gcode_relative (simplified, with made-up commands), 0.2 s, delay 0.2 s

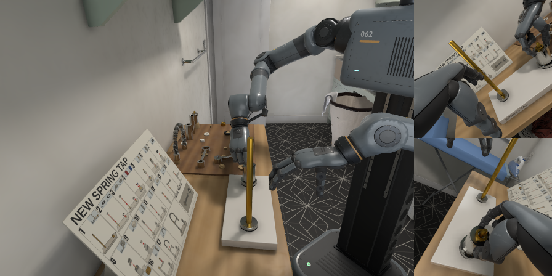R 485 -202 104, -13 14 -98, 78 62 -1, 23, tips 14 19 123, 26 73 125, 6 44 66, -13 40 58. L 540 47 185, 19 -18 -96, -68 68 -26, 96, tips 17 13 122, 29 -106 123, 6 -107 125, -18 -107 121. Base. Camera 983 374 570, -46 -78 -42, -85 53 -6

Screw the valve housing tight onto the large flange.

T1 G91 G1 X-2.0 Y-0.4 Z0.0 A0.3 B-0.3 C-19.6 S7.8
T1 M100 (thumb) 1.0 -0.5 -0.7
T1 M100 (middle) 0.0 1.0 -0.3
